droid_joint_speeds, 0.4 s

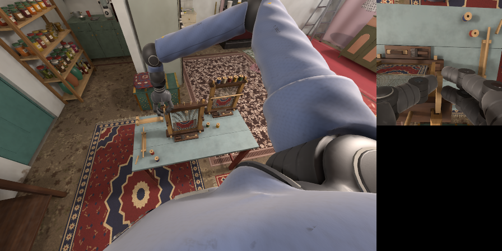R joints 101 32 -112 111 -71 3 92, 695 -109 384, -1 3 -100, 24 97 2, 4, tips 0 -13 176, 15 12 178, -15 14 178. Torso joints 908. Base. Head -23 53. Camera 126 -35 994, 54 -23 -81, -40 -92 0

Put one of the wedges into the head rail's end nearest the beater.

[0.00, 0.01, 0.00, -0.01, 0.00, 0.01, -0.02, 1.00, 0.000, 0.000, 0.000, 0.000, 0.000, 0.000, 0.000, 0.000, 0.000, 0.000, 0.000, 0.000, 0.000, 0.00, 0.00]
